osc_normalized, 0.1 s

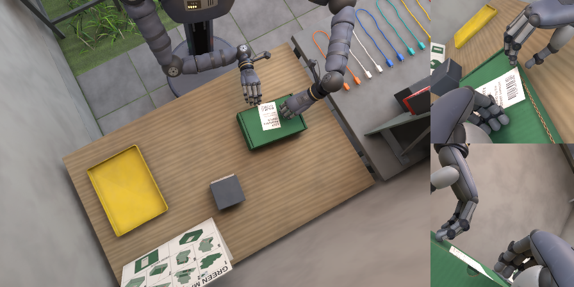R 465 161 86, 86 -1 -51, 51 -2 86, 21, tips 15 29 124, 21 65 125, 4 65 126, -12 65 122, -27 68 109. L 520 287 92, 1 -1 -100, -24 97 -1, 35, tips 15 -22 124, 21 -71 125, 4 -72 125, -12 -72 121, -27 -73 109. Base. Camera 775 -76 1174, -15 3 -99, 20 98 0

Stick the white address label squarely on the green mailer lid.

[0.020, 0.002, 0.000, 0.000, 0.000, 0.000, 0.56, 0.000, 0.000, 0.000, 0.000, 0.000, 0.000, 0.000, 0.000, 0.000, 0.000, 0.000, 0.000, 0.000, 0.000, 0.000, 0.000, 0.000, 0.000, 0.000, 0.000, 0.000, 0.29, 0.000, 0.000, 0.000, 0.000, 0.000, 0.000, 0.000, 0.000, 0.000, 0.000, 0.000, 0.000, 0.000, 0.000, 0.000, 0.000, 0.000, 0.000]
